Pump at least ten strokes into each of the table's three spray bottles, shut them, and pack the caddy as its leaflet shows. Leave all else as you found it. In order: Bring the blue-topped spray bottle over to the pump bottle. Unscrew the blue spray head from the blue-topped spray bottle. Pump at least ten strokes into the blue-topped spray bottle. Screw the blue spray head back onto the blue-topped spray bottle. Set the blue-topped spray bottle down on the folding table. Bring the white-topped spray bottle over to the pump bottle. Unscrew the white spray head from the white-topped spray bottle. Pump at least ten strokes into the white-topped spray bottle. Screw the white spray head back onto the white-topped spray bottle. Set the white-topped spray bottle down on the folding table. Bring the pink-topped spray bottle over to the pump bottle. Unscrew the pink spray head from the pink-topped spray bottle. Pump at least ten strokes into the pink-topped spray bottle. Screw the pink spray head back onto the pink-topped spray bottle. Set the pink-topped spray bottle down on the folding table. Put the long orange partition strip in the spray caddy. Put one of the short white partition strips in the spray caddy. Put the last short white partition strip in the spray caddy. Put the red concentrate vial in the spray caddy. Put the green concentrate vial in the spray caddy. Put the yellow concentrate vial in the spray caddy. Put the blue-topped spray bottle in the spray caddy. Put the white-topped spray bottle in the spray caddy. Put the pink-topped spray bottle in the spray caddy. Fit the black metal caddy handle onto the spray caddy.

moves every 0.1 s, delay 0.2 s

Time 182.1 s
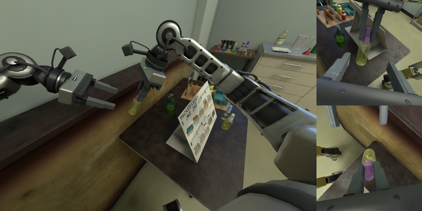C541 R480557325453588494467489594019e566547319 L463554319583552518519502402075e382539248 E481541

L523514505
L522515505
R499500501499500500500 L520514504
L513508502e504498506
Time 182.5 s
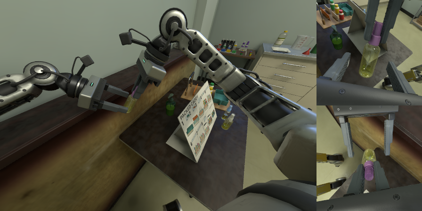C541 R479552322449585493468489594019e566546319 L473560321584552517518502402075e385541253 E481541

R500500500 Le501497502
hold
hold
hold
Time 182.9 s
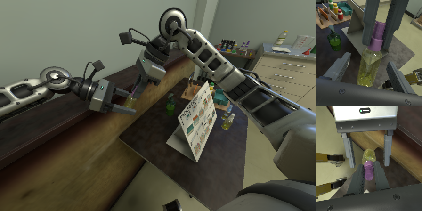C541 R478552322449585492468490594019e566546319 L477563322584552517518502402075e387541256 E481541

hold
hold
hold
hold
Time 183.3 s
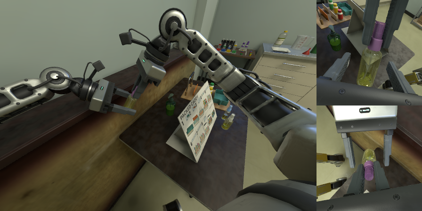C541 R478552322449585492468490594019e566546319 L477563322584552517518502402075e387542256 E481541

hold
hold
L500500500500500500460
L500500500500500500460
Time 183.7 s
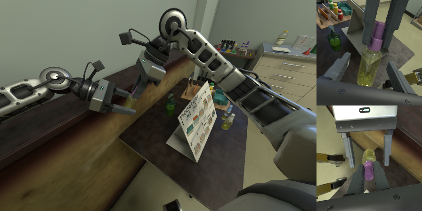C541 R478552322449585492468490594019e566546319 L477563322584552517518502402075e387542256 E481541

L500500500500500500460
L500500500500500500466
hold
hold
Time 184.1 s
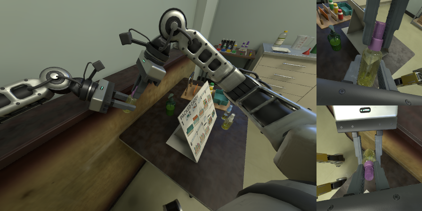C541 R478552322449585492468490594019e566546319 L477563322584552517518502402032e387542256 E481541

hold
hold
hold
hold
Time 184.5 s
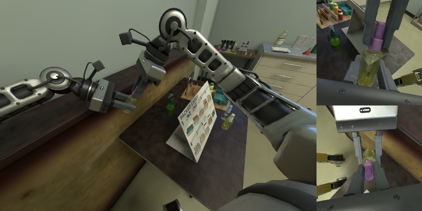C541 R478552322449585492468490594019e566546319 L477563322584552517518502402032e387542256 E481541

hold
hold
hold
hold
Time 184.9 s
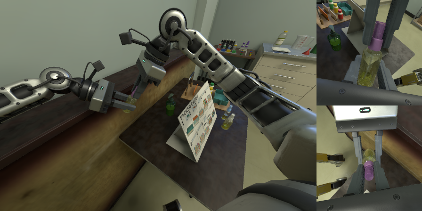C541 R478552322449585492468490594019e566546319 L477563322584552517518502402032e387542256 E481541

R500500500510485502500
R500500500519470503500
R500500500524462504500
R500500500526458504500
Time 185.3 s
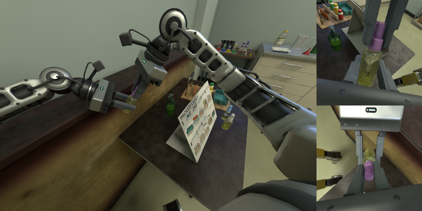C541 R478552322448585492454480587019e566546319 L477563322583552517519503402032e387542256 E481541

R500500501527457504500
R500499501527457504500
R500499500527457504500
R500500500527457504500
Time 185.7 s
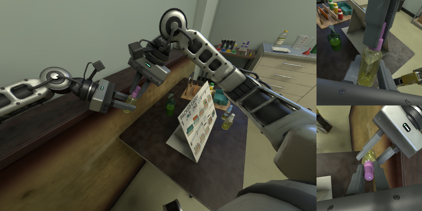C541 R478552322448585492417453531019e566546319 L477563322583553517518503402032e387542256 E481541

R500500500526457504500
R500500500526458504500
R500500500527458504500
R501500500527457504500
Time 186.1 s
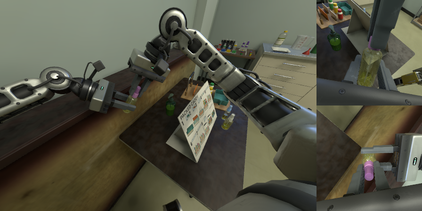C541 R478552322449585492425451456019e566546319 L477563322583553517518503402032e387541256 E481541

R501500501526457504500
R500500501526457504500
R500500501526457504500
R500500500527457504500
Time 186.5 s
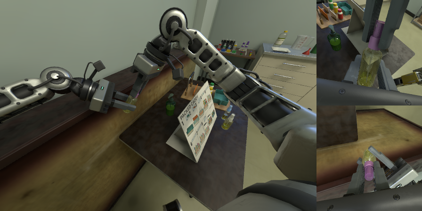C541 R479552322448585492475476406019e566546319 L477563322583553517518503402032e387541256 E481541

R501500500527457504500
R501500500526457504500
R501500501526457504500
R500500501527457503500
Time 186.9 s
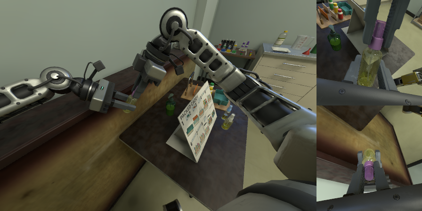C541 R479552322448585493539516409019e566546319 L477563322583553517518502402032e387541256 E481541

R500500501527458503500
R500500501526457504500
R501500501526457504500
R501500501527457504500
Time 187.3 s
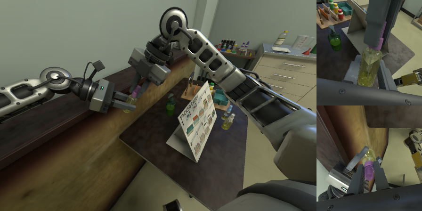C541 R479552322448585493581546464019e566546319 L477563322583552517518502402032e387542256 E481541

R500500501527457503500
R500500501527458503500
R500500501527458504500
R501500501526458504500e496502500
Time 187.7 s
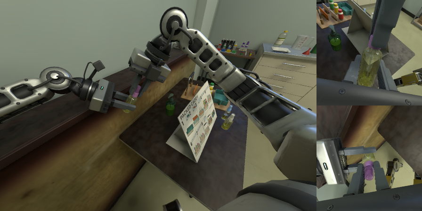C541 R479552322448585492577550539019e566546319 L477563322584552517519502402032e387542256 E481541

R500499501525460503500
R500500501522465503500
R500500500513479502500
hold
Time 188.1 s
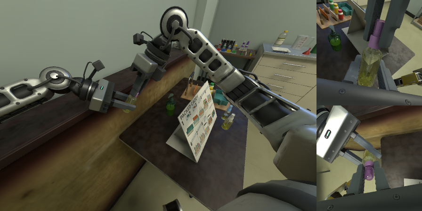C541 R479551322448585492533528590019e565547319 L477563322584552517519502402032e387541256 E481541

hold
L500500500
hold
hold
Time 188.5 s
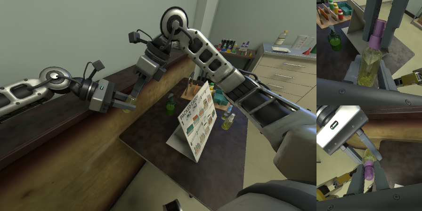C541 R479552322448585492522522595019e565547319 L477563322584552517518502402032e387542256 E481541

hold
hold
R500500500500500500513
hold
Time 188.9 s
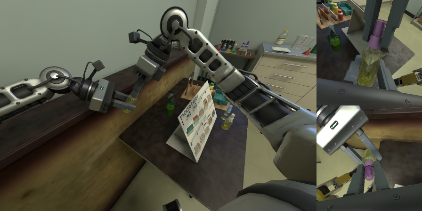C541 R479552322448585492522522595019e565547319 L477563322584552517518502402032e387542256 E481541

hold
hold
R500500500499502499500
R500500500492514498500
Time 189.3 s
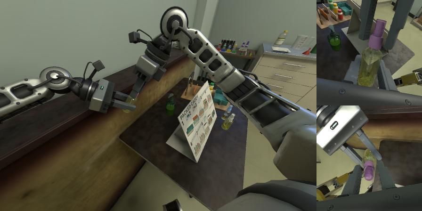C541 R479552322448585492522522595032e565547319 L477563322584552517518502402032e387542256 E481541

R500500500483529498500
R500500500477539497500
R500500500474543496500
R500500500473544496500
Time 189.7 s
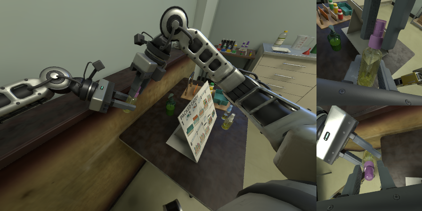C541 R479552322448585493549537579032e565547319 L477563322584552517518502402032e387542256 E481541

R500500500473545497500
R500500500473545497500
R500500500472545496500
R500500500472545496500
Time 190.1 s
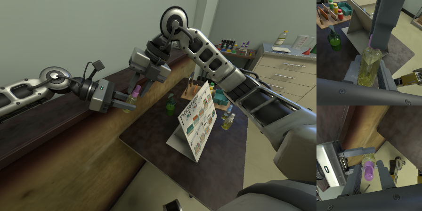C541 R479551322448585493584552512032e566546319 L477563322584552517518502402032e387542256 E481541

R500500500473544496500
R500500500473544496500
R500500500473545496500
R500500500473545496500e498501500
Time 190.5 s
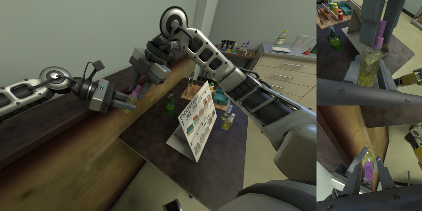C541 R479552322449585492569536438032e566546319 L477563322584552517518502402032e387542256 E481541

R500500500473545497500
R500500500473545497500
R500500500473545496500
R500500500473545496500
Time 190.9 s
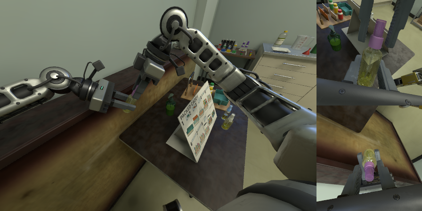C541 R479552322448585492512498401032e566546319 L477563322584552517518502402032e387542256 E481541

R500500500473545496500
R500500500473545496500
R500500500473544496500
R500500500474542497500
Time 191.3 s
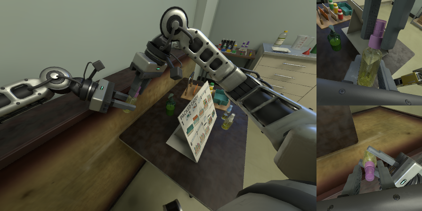C541 R479552322448585493447462424032e566546319 L477563322584552517518502402032e387542256 E481541

R500500500477538497500
R500500500486523498500
R500500500495508499500
hold
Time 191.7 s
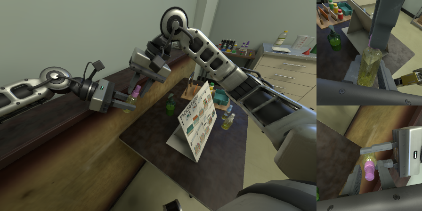C541 R479552322448585493416448483032e567545319 L477563322584552517518502402032e387542256 E481541

hold
hold
hold
R500500500500500500468
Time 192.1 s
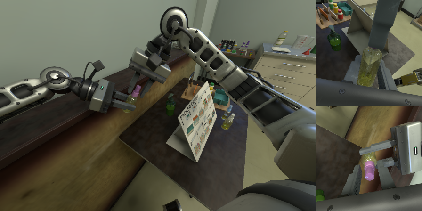C541 R479552322448585492416448487032e567545319 L477563322584552517518502402032e387542256 E481541

hold
R500500500
hold
R500500500504493500500
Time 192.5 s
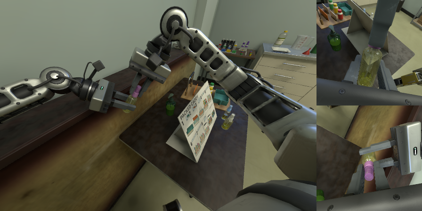C541 R479552322448585492416448487019e567545319 L477563322584552517518502402032e387542256 E481541

R500500500513478502500
R500500500521465503500
R500500500525459503500
R500500500527456504500
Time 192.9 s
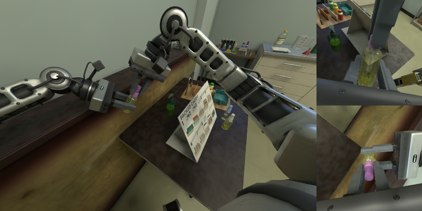C541 R479552322448585492423449462019e567545319 L477563322584552517518502402032e387542256 E481541

R500500500527455504500
R501500500527455503500
R501500500527455503500
R500500500527455504500
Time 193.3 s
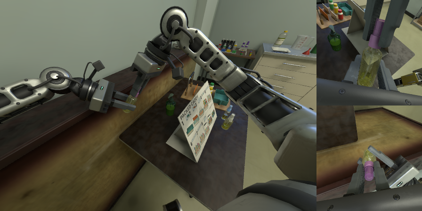C541 R479551322448585492471474408019e566546319 L477563322584552517519502402032e387542256 E481541

R500500500527455504500
R501500500528455503500
R501500500528455503500
R501500500527455503500
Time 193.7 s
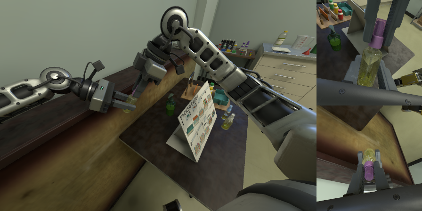C541 R479551322448585492538515409019e566546319 L477563322584552517519502402032e387542256 E481541

R500500500527455503500e497503500
R500500500527455503500
R500500500527455503500
R501500501528455503500
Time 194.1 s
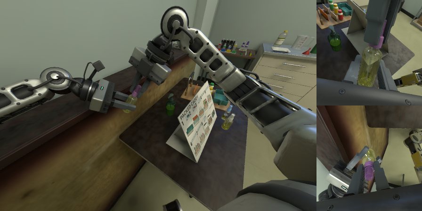C541 R479551322448585492581547465019e566547319 L477563322584552517518502402032e387542256 E481541

R501500501528455503500
R500500500527456503500
R500500500527456503500
R500500500527457503500
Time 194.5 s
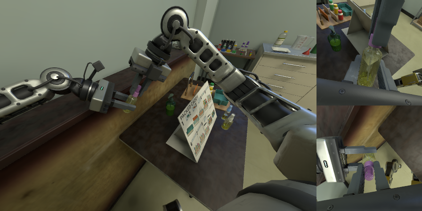C541 R479551322448585492575550543019e566547319 L477563322584552517518502402032e387542256 E481541

R500500500525460503500
R501499500519469503500
R501497500510484501500
R502497500
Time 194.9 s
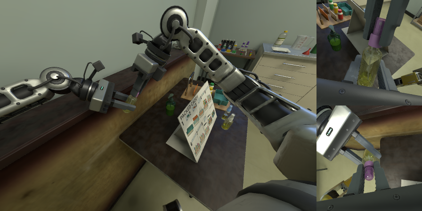C541 R479551322448585492530526592019e566547319 L477563322584552517518502402032e387542256 E481541

hold
hold
hold
hold
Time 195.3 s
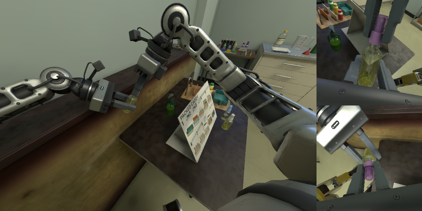C541 R480551322449586493522521595019e566546319 L477563322584552517518502402032e387542256 E481541

hold
hold
hold
hold
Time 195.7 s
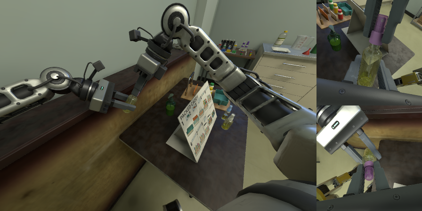C541 R480550322449586493522521595019e566546319 L477563322584552517518502402032e387542256 E481541

hold
hold
hold
hold
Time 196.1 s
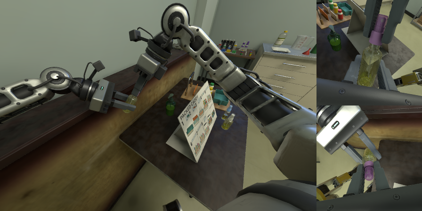C541 R480551322449586493522521595019e566546319 L477563322584552517518502402032e387542256 E481541

hold
R504492501
R510483502
R515474504
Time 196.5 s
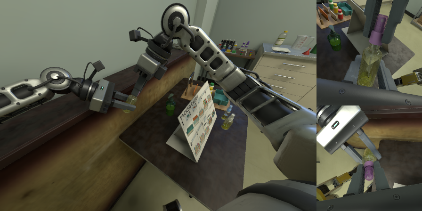C541 R480550322449586492522521595019e566546319 L477563322584552517518502402032e387542256 E481541

R518469505
R519467506
R519471507499501500500e511482499
R519491517495509501500e521489495
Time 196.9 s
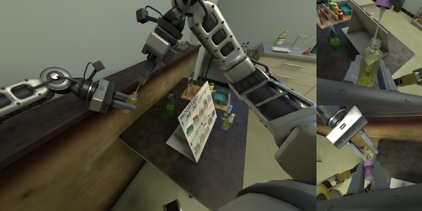C541 R487538324449585493522521595019e568540319 L477563322584552517518502402032e387542256 E481541

R519514529491518501500 L501501501500499500500
R519527536488522502500 L505507506499497501500
R518532537487523502500 L510515513497494502500
R517534537487524502500 L516524519496490503500
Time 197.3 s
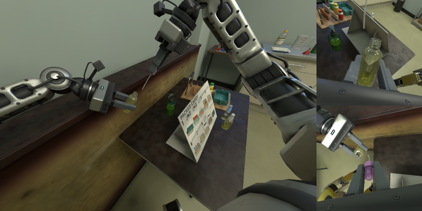C541 R495537333446584494538531587019e575536318 L477563323583552518519502402032e387542256 E481541

R517534537487524502500 L520529524496487504500
R517534537487523502500 L521531526496486504500
R517534537487523502500 L521531526496485503500
R518534537486523502500 L520531526496485503500
